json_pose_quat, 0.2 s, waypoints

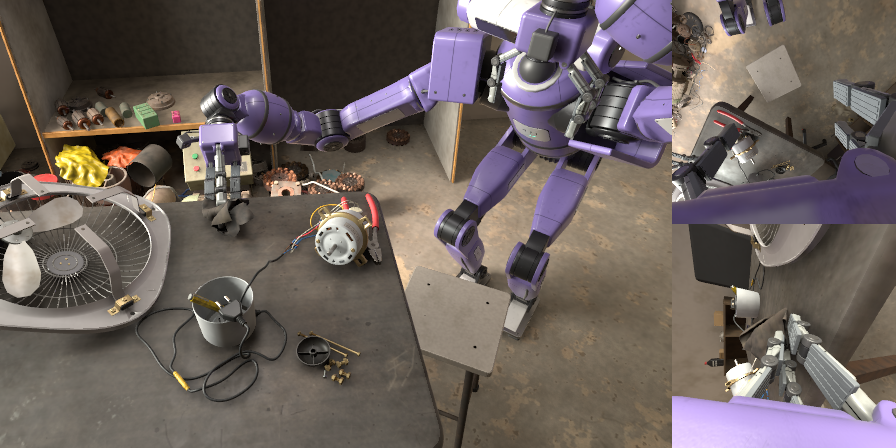R 757 -403 751, 64 65 -40, -29 -29 -91, 1. L 480 93 1006, 0 0 -100, 0 100 0, 128. Camera 1259 302 1433, -58 -46 -67, -62 78 0
{"right": {"position": [0.757, -0.403, 0.751], "rotation": [0.505, -0.775, 0.319, -0.207], "gripper": 0.001}, "left": {"position": [0.480, 0.093, 1.006], "rotation": [0.000, 0.000, -1.000, 0.000], "gripper": 0.128}}

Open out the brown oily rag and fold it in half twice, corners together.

{"right": {"position": [0.749, -0.411, 0.751], "rotation": [0.506, -0.774, 0.320, -0.207], "gripper": 0.006}, "left": {"position": [0.479, 0.092, 1.006]}}
